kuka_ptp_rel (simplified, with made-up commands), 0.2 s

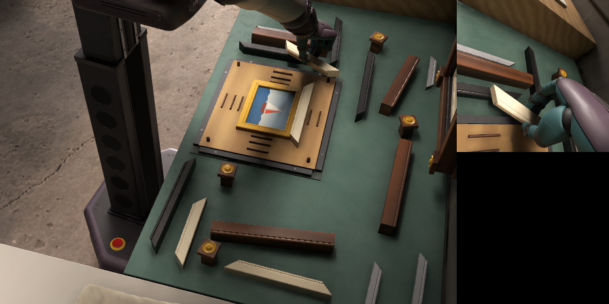R joints 42 76 49 124 49 -13 -144, 378 144 70, 0 1 -100, 33 94 1, 19, tips 15 31 124, 24 64 125, 6 64 126, -10 41 58, -21 40 52. Torso joints 850. Base. Camera 630 -1013 1043, -25 61 -75, 93 38 0

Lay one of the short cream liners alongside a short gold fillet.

PTP_REL {A1 -6.03, A2 -6.84, A3 -7.67, A4 0.18, A5 0.47, A6 10.97, A7 -3.20}
GRIP(3.9)
